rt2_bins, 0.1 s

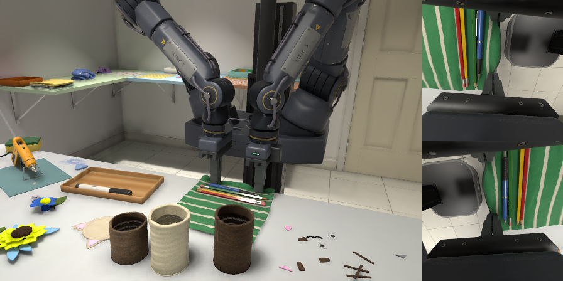R 368 -19 753, 1 0 -100, 100 -2 1, 2. L 369 98 753, 1 0 -100, -100 2 -1, 2. Base. Camera 1059 250 1105, -88 -36 -32, -38 92 1

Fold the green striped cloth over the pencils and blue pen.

0 123 127 129 128 128 128 253 123 128 129 128 128 128 255 128 128 128
